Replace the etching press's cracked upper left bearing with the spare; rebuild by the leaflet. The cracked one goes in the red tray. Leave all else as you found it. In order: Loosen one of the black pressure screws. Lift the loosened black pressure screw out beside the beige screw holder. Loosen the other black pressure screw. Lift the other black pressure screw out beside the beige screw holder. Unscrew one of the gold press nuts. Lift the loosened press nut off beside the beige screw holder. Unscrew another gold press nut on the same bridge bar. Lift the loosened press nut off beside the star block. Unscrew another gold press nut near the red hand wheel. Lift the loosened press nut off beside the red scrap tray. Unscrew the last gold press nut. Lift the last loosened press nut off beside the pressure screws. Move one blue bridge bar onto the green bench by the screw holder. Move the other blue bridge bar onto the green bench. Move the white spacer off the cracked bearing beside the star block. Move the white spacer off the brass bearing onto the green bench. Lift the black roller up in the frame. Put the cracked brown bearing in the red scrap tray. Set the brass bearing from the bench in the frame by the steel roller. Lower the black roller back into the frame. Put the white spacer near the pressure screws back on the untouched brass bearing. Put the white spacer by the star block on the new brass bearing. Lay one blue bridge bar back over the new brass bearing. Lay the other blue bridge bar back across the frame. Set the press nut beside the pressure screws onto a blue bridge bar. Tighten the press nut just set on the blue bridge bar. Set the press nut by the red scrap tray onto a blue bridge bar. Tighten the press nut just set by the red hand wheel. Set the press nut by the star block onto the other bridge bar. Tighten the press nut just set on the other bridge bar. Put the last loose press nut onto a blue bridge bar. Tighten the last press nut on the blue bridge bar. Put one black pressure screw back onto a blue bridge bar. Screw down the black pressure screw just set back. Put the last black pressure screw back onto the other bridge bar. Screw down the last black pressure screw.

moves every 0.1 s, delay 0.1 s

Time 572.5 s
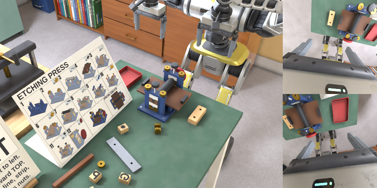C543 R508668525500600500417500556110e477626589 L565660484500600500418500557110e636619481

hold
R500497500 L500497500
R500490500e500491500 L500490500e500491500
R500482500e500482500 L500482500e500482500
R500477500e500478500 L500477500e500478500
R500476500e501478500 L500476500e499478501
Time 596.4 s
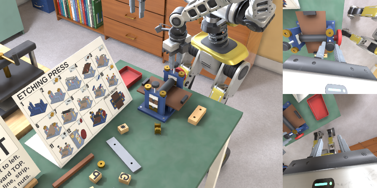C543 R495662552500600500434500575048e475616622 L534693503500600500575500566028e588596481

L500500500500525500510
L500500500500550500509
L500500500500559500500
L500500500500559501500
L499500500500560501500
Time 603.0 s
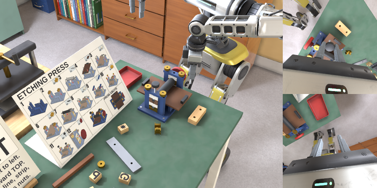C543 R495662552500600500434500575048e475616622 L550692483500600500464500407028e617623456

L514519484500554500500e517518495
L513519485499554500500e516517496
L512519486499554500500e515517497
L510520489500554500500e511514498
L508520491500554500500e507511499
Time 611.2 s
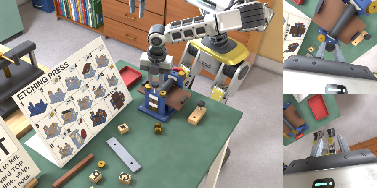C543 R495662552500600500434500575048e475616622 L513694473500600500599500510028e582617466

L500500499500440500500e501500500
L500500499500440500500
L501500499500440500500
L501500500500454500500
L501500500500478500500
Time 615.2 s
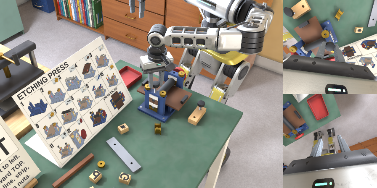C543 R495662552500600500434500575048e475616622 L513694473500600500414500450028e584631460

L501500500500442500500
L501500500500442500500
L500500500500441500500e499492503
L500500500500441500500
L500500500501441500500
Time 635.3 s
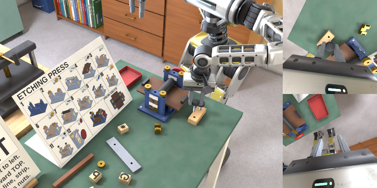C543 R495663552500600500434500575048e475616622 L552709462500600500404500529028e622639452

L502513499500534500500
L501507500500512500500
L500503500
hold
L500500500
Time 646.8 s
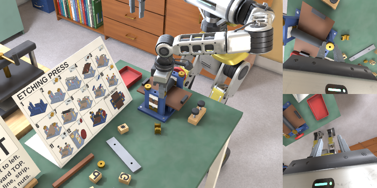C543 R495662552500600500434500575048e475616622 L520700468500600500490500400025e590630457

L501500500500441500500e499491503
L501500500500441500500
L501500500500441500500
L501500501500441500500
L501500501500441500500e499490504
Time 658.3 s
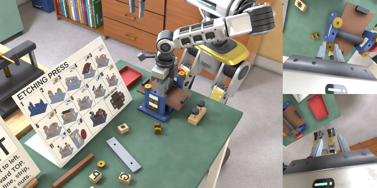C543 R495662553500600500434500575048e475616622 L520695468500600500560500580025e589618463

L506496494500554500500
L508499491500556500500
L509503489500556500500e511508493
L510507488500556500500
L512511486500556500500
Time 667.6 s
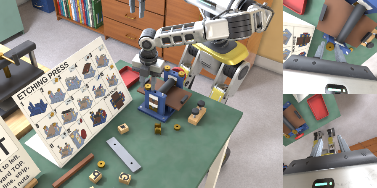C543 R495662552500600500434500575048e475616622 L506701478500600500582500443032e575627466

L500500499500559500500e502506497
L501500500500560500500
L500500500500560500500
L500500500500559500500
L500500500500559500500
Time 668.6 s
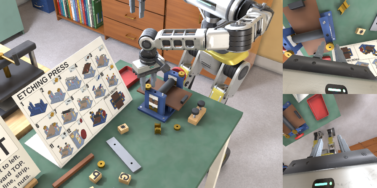C543 R495662552500600500434500575048e475616622 L506701478500600499404500470032e576635463

L500500500500560500500e499504499
L500500500500559500500
L500500500500551500467
L500500500500510500500
L500500500500466500500
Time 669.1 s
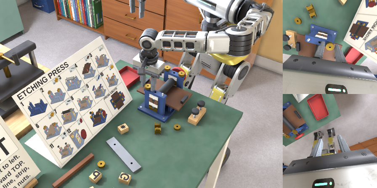C543 R495662552500600500434500575048e475616622 L506701478500600500413500549032e576637462

L500500500500445500500e497492503
L500500500500441500500
L500500500500440500500
R500500500 L500500500500440500500
L500500500500441500500
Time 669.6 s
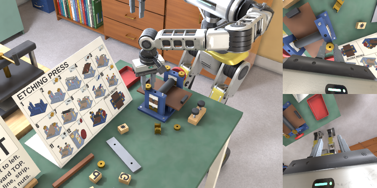C543 R495662552500600500434500575048e475616622 L506700478500600499416500446024e576633463

L500500500501441500500e499492503
L500500500501441500500
L500500500500441500500
L500500500500440500500
L500500500500440500500
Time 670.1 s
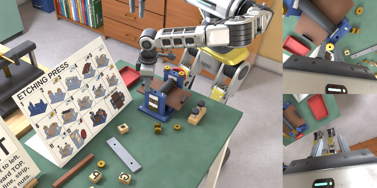C543 R495662552500600500434500575048e475616622 L506700478500600500511500401024e575630465

L500500500500441500500
L500500500500441500500e498490505
L500500500500441500500
L500500501501441500500
L500500501501440500500
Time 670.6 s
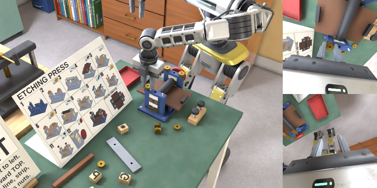C543 R495662552500600500434500575048e475616622 L506700478500600500594500466024e575625467

L500500501500440500500
L500500500500441500500e497487508
L500500500500441500500
L500500500500441500500
L500500500500445500500
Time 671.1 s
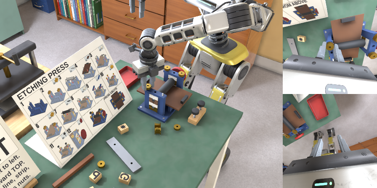C543 R495662552500600500434500575048e475616622 L506700478500600500572500570024e573619471

L500500500500465500500
hold
L500500500500498500500
hold
hold
L500500500500525500510
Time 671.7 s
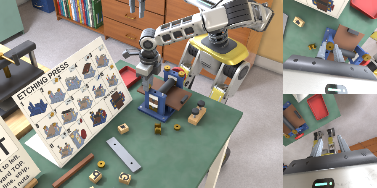C543 R495662552500600500434500575048e475616622 L506700478500600500547500588024e573618472

L500500500500550500508
L500500500500559500500
L500500500500560500500
L500500500500560500500
L500500500500559500500
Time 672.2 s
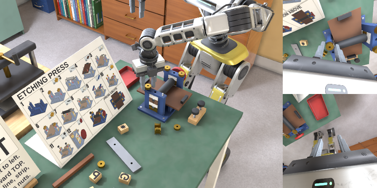C543 R495662552500600500434500575048e475616622 L506700478500600500599500515032e574624468

L500500500500559500500e502507496
L500500500500560501500
L500500500500560501500
L500501500500559500500
L500501500500559500500
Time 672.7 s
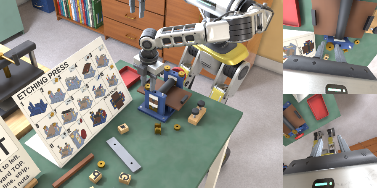C543 R495662552500600500434500575048e475616622 L506700478500600500557500418032e575629465

L500500500500559500500
L500500500500560500500e500505498
L500500500500560500500
L500500500500560500500
L500500500500559500500
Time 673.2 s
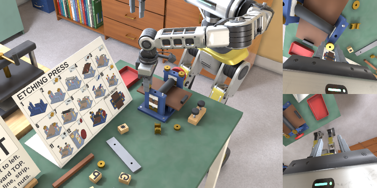C543 R495662552500600500434500575048e475616622 L506700478500600500442500419032e576633463

L500500499500559500500
L500500500500560500500e500504499
L500500500500560500500
L500500500500559500500
L500500500500559500500
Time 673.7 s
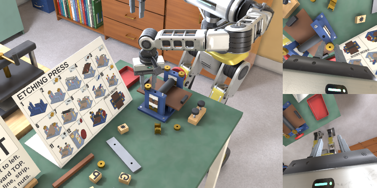C543 R495662553500600500434500575048e475616622 L506700478500600500400500506032e576636462

L500500500500552500468
L500500500500510500500
L500500500500465500500e499494502
L500500500500444500500
L500500500500441500500
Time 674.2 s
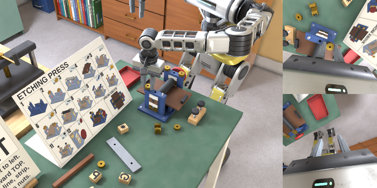C543 R495662552500600500434500575048e475616622 L506700478500600500403500523024e576635463

L500500500500441500500
L500500500500440500500
L500500500500440500500e500492502
L500500500500441500500
L500500500500441500500
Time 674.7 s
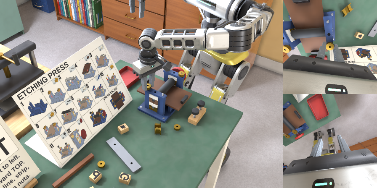C543 R495662552500600500434500575048e475616622 L506700478500600500445500416024e576632464

L500500500500440500500
L500500500500440500500e499491504
L500500500500440500500
L500500500500441500500
L500500500500441500500
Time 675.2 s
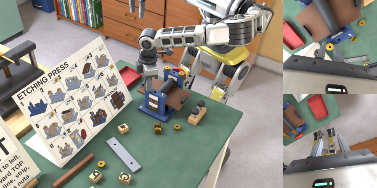C543 R495662553500600500434500575048e475616622 L506700478500600500542500409024e575628465

L500500500500440500500
L500500501500440500500e499489505
L500500501500441500500
L500500501500441500500
L500500500500440500500
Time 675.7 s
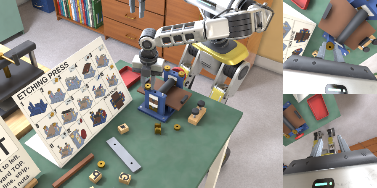C543 R495662552500600500434500575048e475616622 L506700478500600500600500498024e574623468

L500500500500440500500e497488508
L500500500500441500500
L500500500500445500500
L500500500500465500500
hold
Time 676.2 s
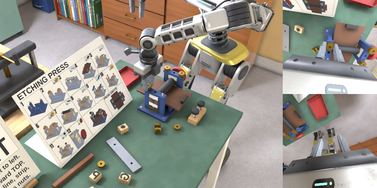C543 R495662552500600500434500575048e475616622 L506700478500600500552500586024e573618472

L500500500500498500500
hold
hold
L500500500500525500510
L500500500500550500508
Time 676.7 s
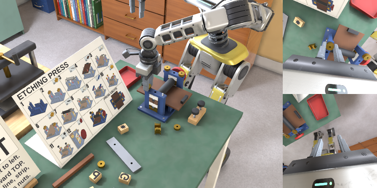C543 R495662552500600500434500575048e475616622 L506700478500600500560500580034e573619471

L500501500500559500500
L500501500500559500500
L500500500500560500500
L500500500500560500500e502508495
L500500500500559500500
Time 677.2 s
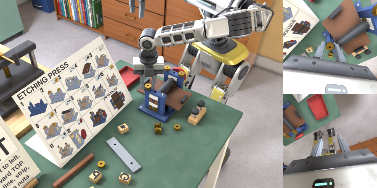C543 R495662552500600500434500575048e475616622 L506700478500600500598500481032e575625467

L500500500500559500500
L500500500500560500500
L500500500500560500500
L500500500500559500500
L500500500500559500500e501505498
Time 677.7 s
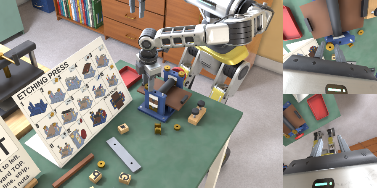C543 R495662552500600500434500575048e475616622 L506700478501600500526500404032e575630465

L500500500500560500500
L500500500500560500500
L500500500500559500500
L500500500500559500500
L500500500500560500500e502504498
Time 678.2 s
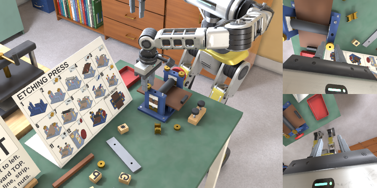C543 R495662552500600500434500575048e475616622 L506700478500600499425500434032e576634463

L500501500500560500500
L500500500500559500500
L500500500500559500500
L500500500500560500500
L500500500500552499468
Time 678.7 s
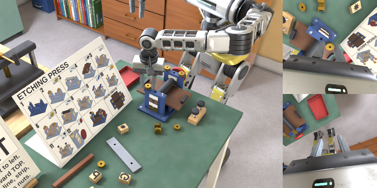C543 R495662552500600500434500575048e475616622 L506700478500600500412500548032e576637462

L500500500500510500500e499497501
L500501500500465500500
L500501500500444500500
L500501500500441500500
L500501500500441500500
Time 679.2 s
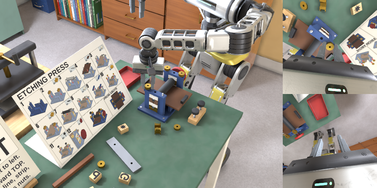C543 R495662552500600500434500575048e475616622 L506700478500600499402500480024e576635463

L500501500500440500500
L500501500500440500500e499492503
L500501500500440500500
L500501500500440500500
L500501500500441500500
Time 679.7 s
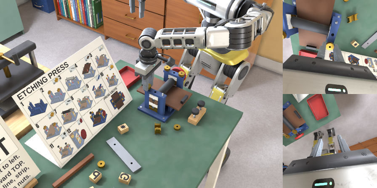C543 R495662552500600500434500575048e475616622 L506700478501600500476500403024e576632464

L500501500500441500500
L500501500500440500500e499492503
L500501500500440500500
L500501500500441500500
L500501500500441500500e499490505
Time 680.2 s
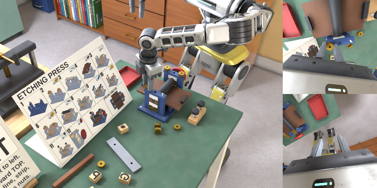C543 R495662552500600500434500575048e475616622 L506700478500600500576500436024e575628465

L500501500500440500500
L500500500500440500500
L500500500500441500500
L500499500500441500500
L500499500500440500500
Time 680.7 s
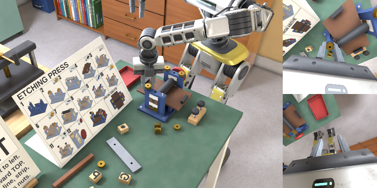C543 R495662552500600500434500575048e475616622 L506700478500600500595500530024e574623468

L500498500500440500500e497486509
L500498500500445500500
L500499500500466500500
L500500500500488500500
L500500500500498500500
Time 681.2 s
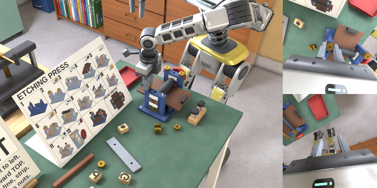C543 R495662552500600500434500575048e475616622 L506699478500600500549500587024e573618471

hold
L500499500
L500493500
L499486500500504500500
L498486498500523500500
L496492496500543500500
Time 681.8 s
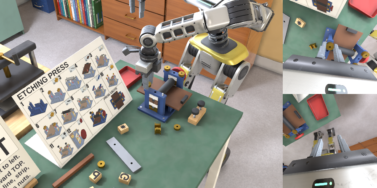C543 R495662553500600500434500575048e475616622 L506695478500600500561500579024e574617471

L494498493500552500500
L491502492500554500500
L488508489500554500500
L486513487500555500500
L486518486500555501500
